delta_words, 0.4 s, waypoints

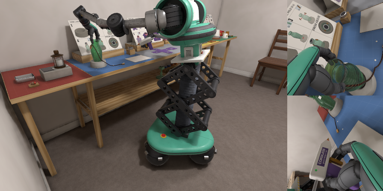R 36 262 1431, 30 4 -95, -86 45 -25, 49, tips 15 15 124, 24 79 126, 7 79 126, -10 41 62, -21 39 56. L -368 204 1217, 0 100 0, -23 1 -97, 55, tips 15 -12 125, 23 -81 126, 6 -82 126, -10 -43 56, -22 -42 51. Base. Camera 1151, 0 49 87, 100 0 0

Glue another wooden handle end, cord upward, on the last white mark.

R right 0 tipaway 0 close 15t501506500i500497500m500496499r500500499l500500500 L down 7 tipaway 0 close 15t501480497i499509499m500512498r500501500l500500500 B500500500
